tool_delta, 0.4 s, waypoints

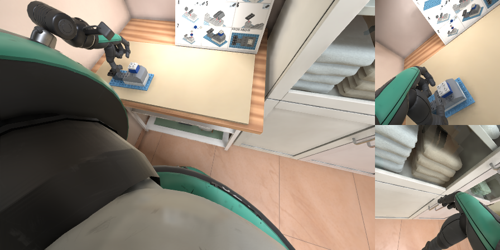R 562 350 119, 0 100 -1, 69 1 72, 96, tips 15 -12 123, 21 106 124, 4 106 125, -13 107 122, -28 104 102. L -258 334 426, 1 100 1, -23 1 -97, 29, tips 16 -17 107, 16 -77 108, 6 -44 74, -10 -40 66, -21 -40 59. Base. Camera 465, -7 90 44, 100 8 0

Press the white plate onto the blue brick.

R500500500t500500500 L442514461500500500499t500501500i499500500m500500500r500500500l500500500
